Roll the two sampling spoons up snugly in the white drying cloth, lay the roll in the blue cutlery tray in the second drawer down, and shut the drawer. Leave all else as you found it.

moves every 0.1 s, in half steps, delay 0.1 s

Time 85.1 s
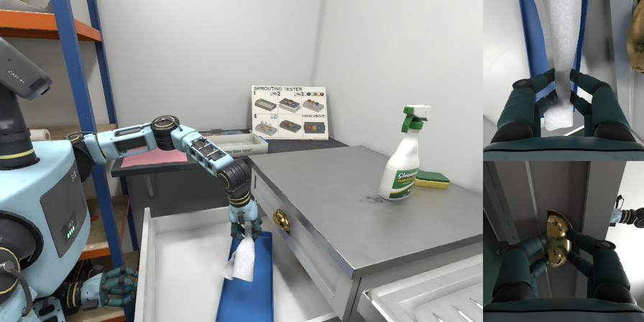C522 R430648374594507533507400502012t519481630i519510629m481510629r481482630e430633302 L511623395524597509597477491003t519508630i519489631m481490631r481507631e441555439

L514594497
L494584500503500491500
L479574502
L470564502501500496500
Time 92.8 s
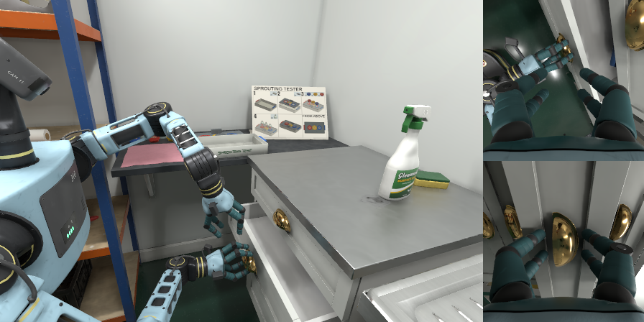C522 R511649402594507533507400502051t519466631i519534631m481536631r481466631e451624310 L495610391533594511594469487045t519531631i519469631m481468631r481531631e434544447

R605500535
R585500530
R564500523m500498500
R544500515
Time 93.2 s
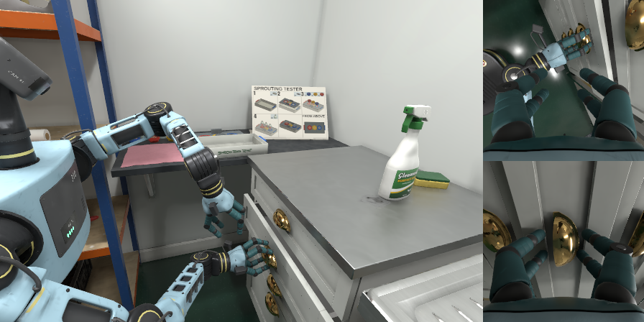C522 R526649407594507533507400502051t519466631i519534631m481529631r481466631e455619320 L495610391533594511594469487045t519531631i519469631m481468631r481531631e434544447

R534500511m500501500
R531498508m500502500
R526498508m500504500
Rm500505500
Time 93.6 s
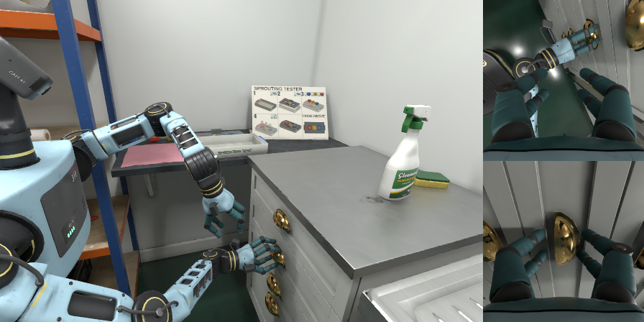C522 R532650409594508533508400502051t519466631i519534631m481529631r481466631e456616325 L495610391533594511594469487045t519531631i519469631m481468631r481531631e434544447

R509498503
Rm500506501
Rm500507501
Ri500501501m500508501
Rm500509501
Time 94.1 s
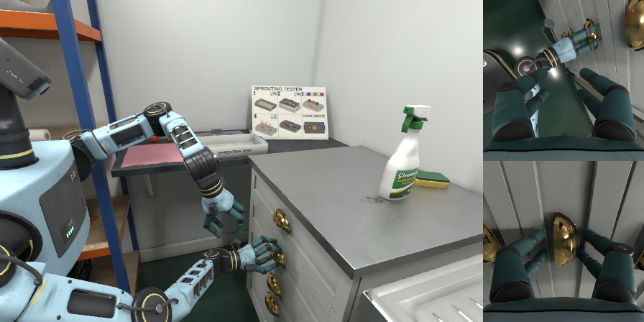C522 R533650409594507533507400502051t519466631i519534631m481530630r481466631e456615326 L495610391533594511594469487045t519531631i519469631m481468631r481531631e434544447

R499498499m500510501
R479494490m500510501
R452492481m500510501
R423490470m500504500
R409488465m500497500e489530434
